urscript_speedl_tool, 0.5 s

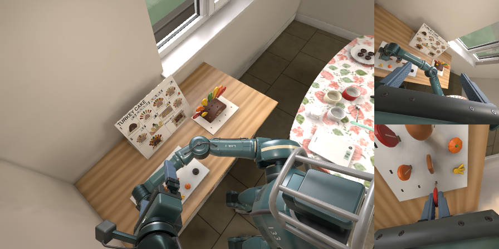R -266 1014 100, -9 98 -15, 76 -3 -65, 8. L -108 462 92, -20 63 75, 53 -57 63, 110. Base. Camera 1114, -7 88 48, 100 8 0

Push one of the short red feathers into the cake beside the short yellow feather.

speedl(in_tool([0.165, -0.054, -0.172, 0.01, 0.17, 0.02]), a=5) # right
rq_move(241) # right
speedl(in_tool([0.000, 0.000, 0.000, 0.00, 0.00, 0.00]), a=5) # left
rq_move(0) # left
set_base([0.000, 0.000, 0.000])
